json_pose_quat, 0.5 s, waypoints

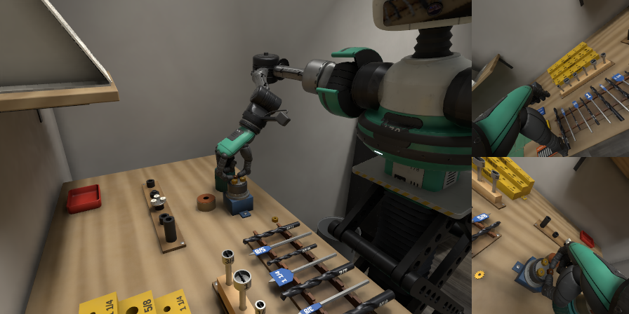R 430 -202 934, -1 0 -100, 100 1 -1, 4, tips 17 31 106, 18 58 107, 6 43 74, -10 40 66, -21 39 60. L 392 325 1103, 0 0 -100, -100 0 0, 96, tips 15 12 123, 21 -106 124, 4 -106 125, -13 -107 122, -28 -104 102. Base. Camera 699 366 1247, -41 -84 -37, -90 45 -2
{"right": {"position": [0.430, -0.202, 0.934], "rotation": [0.002, -0.703, -0.711, 0.001], "gripper": 0.004, "thumb": [0.017, 0.031, 0.106], "index": [0.018, 0.058, 0.107], "middle": [0.006, 0.043, 0.074], "ring": [-0.010, 0.040, 0.066], "little": [-0.021, 0.039, 0.060]}, "left": {"position": [0.392, 0.325, 1.103], "rotation": [0.000, 0.707, -0.707, 0.000], "gripper": 0.096, "thumb": [0.015, 0.012, 0.123], "index": [0.021, -0.106, 0.124], "middle": [0.004, -0.106, 0.125], "ring": [-0.013, -0.107, 0.122], "little": [-0.028, -0.104, 0.102]}, "base": [0.000, 0.000, 0.000]}

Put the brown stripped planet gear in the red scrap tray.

{"right": {"position": [0.430, -0.202, 0.933], "rotation": [0.002, -0.703, -0.711, 0.002], "gripper": 0.000, "thumb": [0.018, 0.034, 0.105], "index": [0.019, 0.056, 0.106], "middle": [0.006, 0.044, 0.068], "ring": [-0.010, 0.040, 0.060], "little": [-0.021, 0.040, 0.055]}}
